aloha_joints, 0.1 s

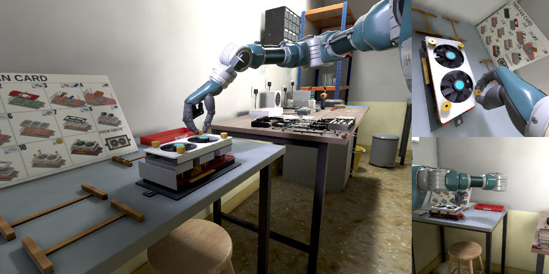R joints 82 59 -89 117 66 -54 31, 517 -119 98, 0 0 -100, 83 55 0, 8, tips 11 35 124, 23 57 125, 9 59 125, -10 43 56, -22 41 51. Torso joints 602. Base. Camera 206 418 213, 47 -86 -22, -88 -48 -3
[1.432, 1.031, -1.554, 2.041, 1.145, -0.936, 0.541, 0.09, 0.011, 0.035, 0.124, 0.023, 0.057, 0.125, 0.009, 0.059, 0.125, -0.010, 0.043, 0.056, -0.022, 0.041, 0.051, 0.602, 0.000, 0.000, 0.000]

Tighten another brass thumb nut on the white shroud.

[1.417, 1.012, -1.542, 2.091, 0.986, -1.038, 0.818, 0.00, 0.025, 0.063, 0.111, 0.021, 0.048, 0.121, 0.005, 0.042, 0.116, -0.011, 0.044, 0.055, -0.021, 0.041, 0.051, 0.602, 0.000, 0.000, 0.000]
